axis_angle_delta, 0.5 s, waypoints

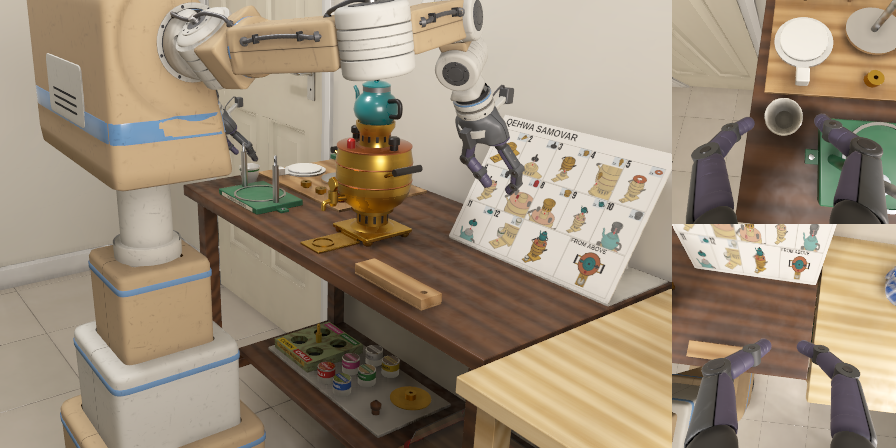R 427 -479 1031, 47 4 -88, 10 -100 1, 30, tips 0 -23 145, 0 23 146. L 475 485 862, 59 7 -81, 11 -99 0, 71, tips 0 44 146, 0 -43 147. Base. Camera -480 -1296 1392, 54 77 -34, 82 -58 1

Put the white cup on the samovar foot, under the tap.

right rotation: 0.97 -0.24 -0.02 0.1; gripper: 3.0; thumb: 0.0 -0.1 0.0; index: 0.0 0.0 0.0
left position: 1.5 0.2 -4.4; rotation: 0.00 0.14 -0.99 0.5; gripper: 7.1; thumb: 0.0 0.0 0.0; index: 0.0 0.0 0.0
base: 0.0 0.0 0.0
